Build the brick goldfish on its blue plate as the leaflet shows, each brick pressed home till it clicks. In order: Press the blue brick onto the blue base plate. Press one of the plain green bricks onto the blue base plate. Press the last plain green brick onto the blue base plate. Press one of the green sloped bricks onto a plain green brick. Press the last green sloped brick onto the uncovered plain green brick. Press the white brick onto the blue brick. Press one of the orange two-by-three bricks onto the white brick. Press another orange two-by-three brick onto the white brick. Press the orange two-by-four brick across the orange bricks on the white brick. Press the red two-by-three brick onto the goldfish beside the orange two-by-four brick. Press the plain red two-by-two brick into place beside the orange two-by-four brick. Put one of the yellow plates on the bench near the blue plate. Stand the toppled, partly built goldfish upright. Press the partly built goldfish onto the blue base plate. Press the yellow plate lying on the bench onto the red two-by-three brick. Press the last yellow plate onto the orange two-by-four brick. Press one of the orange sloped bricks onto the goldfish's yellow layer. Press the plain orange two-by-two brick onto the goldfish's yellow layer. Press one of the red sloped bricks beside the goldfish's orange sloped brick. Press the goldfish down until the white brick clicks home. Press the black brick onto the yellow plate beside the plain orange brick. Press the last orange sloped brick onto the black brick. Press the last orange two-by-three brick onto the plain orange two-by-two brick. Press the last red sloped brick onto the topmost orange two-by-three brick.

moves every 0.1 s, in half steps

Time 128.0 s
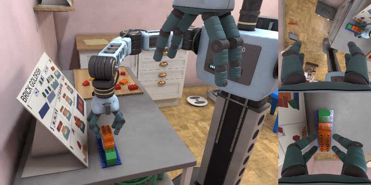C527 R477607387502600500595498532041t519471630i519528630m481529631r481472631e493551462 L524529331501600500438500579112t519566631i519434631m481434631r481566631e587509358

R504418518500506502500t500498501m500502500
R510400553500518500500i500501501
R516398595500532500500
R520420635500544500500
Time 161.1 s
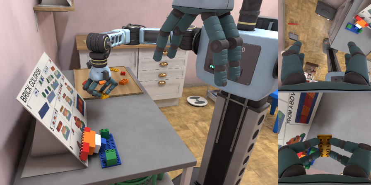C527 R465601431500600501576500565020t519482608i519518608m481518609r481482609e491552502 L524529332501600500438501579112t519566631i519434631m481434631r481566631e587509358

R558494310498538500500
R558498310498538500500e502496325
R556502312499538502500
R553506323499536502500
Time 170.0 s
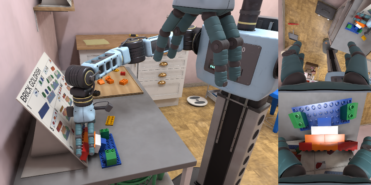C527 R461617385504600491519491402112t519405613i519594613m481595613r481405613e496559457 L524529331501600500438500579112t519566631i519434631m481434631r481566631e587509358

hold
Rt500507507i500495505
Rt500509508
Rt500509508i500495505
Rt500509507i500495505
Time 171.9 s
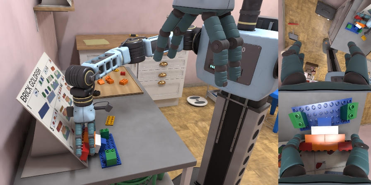C527 R461617385504600491518490402112t519435631i519573628m481595613r481405613e496559457 L524529331501600500438500579112t519566631i519434631m481434631r481566631e587509358

Rt500505501i500496502
Rt500505501i500496502
Rt500504501
Rt500504501i500498501
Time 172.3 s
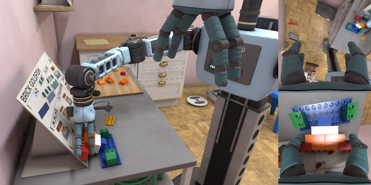C527 R461617385504600491518490402112t519441632i519569630m481595613r481405613e496559457 L524529331501600500438500579112t519566631i519434631m481434631r481566631e587509358

Rt500504500
Ri500499500
Rt500503500
Rt500504500
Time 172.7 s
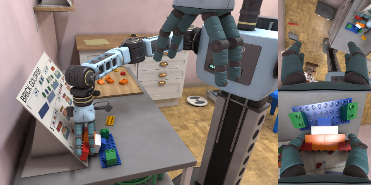C527 R461617385504600491518490402106t519445632i519567631m481595613r481405613e496559457 L524529331501600500438500579112t519566631i519434631m481434631r481566631e587509358

Rt500504500i500498500
Rt500504500
Rt500504500i500498501
Rt500504500i500497501
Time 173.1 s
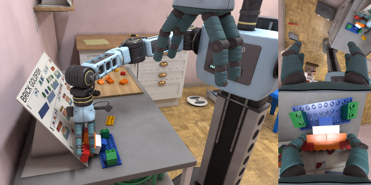C527 R461617385504600491519490402099t519450632i519565631m481595613r481405613e496559457 L524529331501600500438500579112t519566631i519434631m481434631r481566631e587509358

Rt500504500
Rt500504499
Ri500498500
Rt500503499
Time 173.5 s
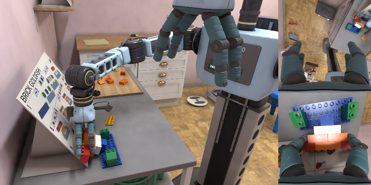C527 R461617385504600491519490402095t519453631i519564631m481595613r481405613e496559457 L524529331501600500438500579112t519566631i519434631m481434631r481566631e587509358

Rt499505499
Rt499507500
Rt500509500
Rt500510500
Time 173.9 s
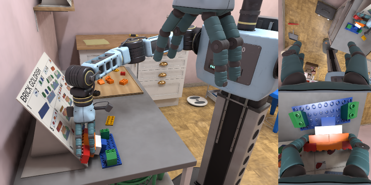C527 R461617385504600491519490402093t518457631i519566630m481595613r481405613e496559457 L524529331501600500438500579112t519566631i519434631m481434631r481566631e587509358

Rt501510500
hold
Rt501506500
Rt501503500
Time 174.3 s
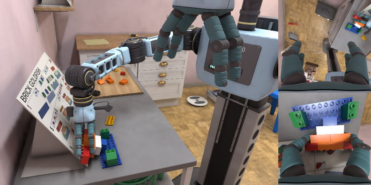C527 R461617385504600491518491402093t519460631i519569629m481595613r481405613e496559457 L524529331501600500438500579112t519566631i519434631m481434631r481566631e587509358

Rt501500500
Rt500498500
Rt499497500
Rt498497500
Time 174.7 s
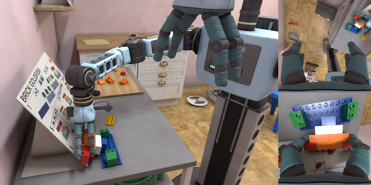C527 R461617385504600491519490402094t519456631i519566630m481595613r481405613e496559457 L524529331501600500438500579112t519566631i519434631m481434631r481566631e587509358

Rt497499500
Rt498502500
Rt499505500
R502498501t501507500
R502494501t502508500
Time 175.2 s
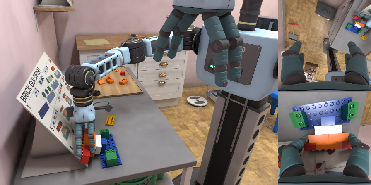C527 R461617385504600491518491402093t517456631i519566630m481595613r481405613e496559457 L524529331501600500438500579112t519566631i519434631m481434631r481566631e587509358

R504488501t503508500
R507482503t503508500
R507478504t502506500
R507476504t500505499
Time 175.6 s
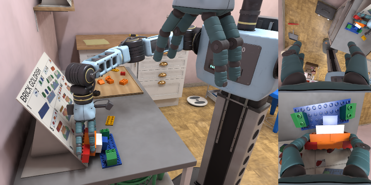C527 R461615385504600491518490402093t521459631i519568629m481595613r481405613e496558458 L524529331501600500438500579112t519566631i519434631m481434631r481566631e587509358

R507480504t498502500
R507486503t497501500
Rt497499500
Rt497499500
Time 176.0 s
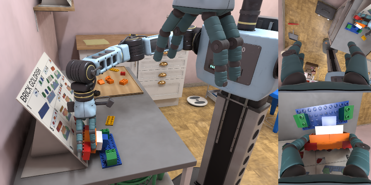C527 R462613385504600491518491402094t517457631i519567630m481595613r481405613e496557458 L524529331501600500438500579112t519566631i519434631m481434631r481566631e587509358

Rt499499500
Rt501501500
Rt503502501
Rt503504500
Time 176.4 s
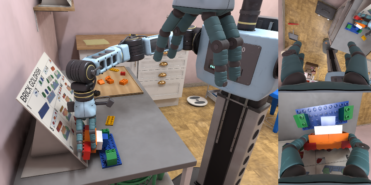C527 R462613385504600491518490402094t518455631i519565630m481595613r481405613e496557458 L524529331501600500438500579112t519566631i519434631m481434631r481566631e587509358

Rt503506500
Rt502508500
Rt500508500
Rt498507500
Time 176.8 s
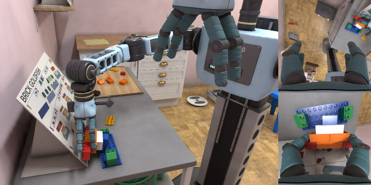C527 R462613385504600491518491402093t520459631i519568629m481595613r481405613e496557458 L524529331501600500438500579112t519566631i519434631m481434631r481566631e587509358

Rt497506499
Rt497504499
Rt497502499
Rt499500500
